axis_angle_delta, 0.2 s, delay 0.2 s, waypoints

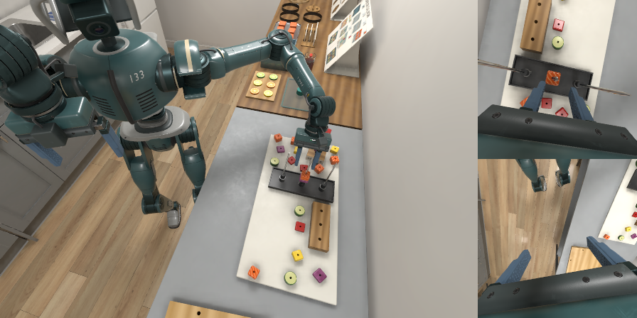R 417 -2 1292, 0 0 -100, 0 100 0, 110. L 332 552 985, 34 -16 -93, -44 -90 -1, 46. Base. Camera 742 250 1659, -57 9 -81, 18 98 -1

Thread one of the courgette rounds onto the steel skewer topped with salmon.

right position: 0.0 0.0 0.0
left position: -6.5 -4.4 -2.2; rotation: -0.24 -0.41 -0.88 0.1
base: 0.0 0.0 0.0
